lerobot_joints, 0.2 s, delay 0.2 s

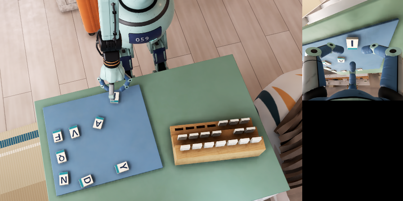R joints 32 28 142 -27 -16 -47, 335 -191 49, 35 -11 -93, 71 69 18, 47, tips 0 -31 133, 27 16 132, -27 16 132. Torso joints 316. Base. Camera 939 -200 1291, -39 10 -91, 26 97 0
{"j1.pos": 32.1, "j2.pos": 28.0, "j3.pos": 142.0, "j4.pos": -26.9, "j5.pos": -16.3, "j6.pos": -46.7, "grip.pos": 33, "thumb_x.pos": 0.0, "thumb_y.pos": -31.4, "thumb_z.pos": 132.7, "index_x.pos": 27.2, "index_y.pos": 15.7, "index_z.pos": 132.5, "middle_x.pos": -27.2, "middle_y.pos": 15.6, "middle_z.pos": 132.3, "t1.pos": 316.1, "forward.pos": 0.0, "left.pos": 0.0, "turn_left.pos": 0.0}

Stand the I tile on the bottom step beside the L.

{"j1.pos": 32.3, "j2.pos": 33.8, "j3.pos": 141.1, "j4.pos": -21.9, "j5.pos": -21.0, "j6.pos": -53.0, "grip.pos": 33, "thumb_x.pos": 0.0, "thumb_y.pos": -30.8, "thumb_z.pos": 132.6, "index_x.pos": 27.2, "index_y.pos": 15.8, "index_z.pos": 132.4, "middle_x.pos": -26.5, "middle_y.pos": 15.2, "middle_z.pos": 132.3, "t1.pos": 316.1, "forward.pos": 0.0, "left.pos": 0.0, "turn_left.pos": 0.0}
